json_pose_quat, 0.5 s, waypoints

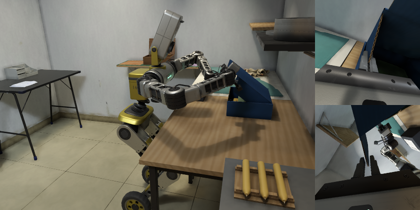R 460 -8 1024, -1 100 0, -60 -1 -80, 16. L 522 249 888, 98 6 -17, 8 -99 10, 3. Base. Camera 526 -1364 1307, -32 88 -34, 94 33 -4
{"right": {"position": [0.460, -0.008, 1.024], "rotation": [0.670, -0.673, 0.218, 0.225], "gripper": 0.016}, "left": {"position": [0.522, 0.249, 0.888], "rotation": [0.013, 0.763, 0.062, 0.644], "gripper": 0.003}, "base": [0.000, 0.000, 0.000]}

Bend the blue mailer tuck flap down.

{"right": {"position": [0.460, -0.007, 1.024], "rotation": [0.671, -0.672, 0.220, 0.223], "gripper": 0.000}, "left": {"position": [0.522, 0.249, 0.887], "rotation": [0.015, 0.764, 0.063, 0.642], "gripper": 0.000}}
